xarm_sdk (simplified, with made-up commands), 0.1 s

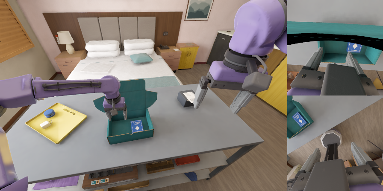R 396 -151 1195, 0 0 -100, 0 -100 0, 94. L 484 220 955, 0 0 -100, 24 -97 0, 73. Base. Camera 134 16 1421, 76 14 -64, 18 -98 0
right.set_servo_cartesian([395.9, -150.7, 1194.7, -179.9, 0.1, 0.0])
right.set_gripper_position(850)
left.set_servo_cartesian([483.5, 220.4, 954.6, 179.9, -0.2, 13.6])
left.set_gripper_position(662)
base.move(0.0, 0.0, 0.0)

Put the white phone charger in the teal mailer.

right.set_servo_cartesian([395.7, -151.1, 1194.9, -179.9, 0.0, 0.0])
left.set_servo_cartesian([455.8, 295.9, 954.9, 180.4, -0.3, 7.7])
left.set_gripper_position(649)
base.move(0.1, 0.0, 0.0)
